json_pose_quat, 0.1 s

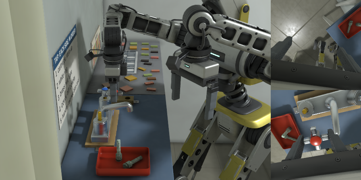R 470 -96 180, -1 0 -100, -58 -82 0, 57. L 477 292 317, 0 0 -100, 0 -100 0, 110. Base. Camera 1023 858 728, -50 -75 -43, -83 56 0
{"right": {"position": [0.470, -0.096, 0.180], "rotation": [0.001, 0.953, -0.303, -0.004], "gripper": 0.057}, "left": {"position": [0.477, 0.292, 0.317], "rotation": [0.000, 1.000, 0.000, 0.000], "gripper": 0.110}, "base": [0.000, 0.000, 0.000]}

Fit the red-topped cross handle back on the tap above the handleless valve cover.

{"right": {"position": [0.513, -0.108, 0.172], "rotation": [0.001, 0.953, -0.304, 0.001], "gripper": 0.047}}
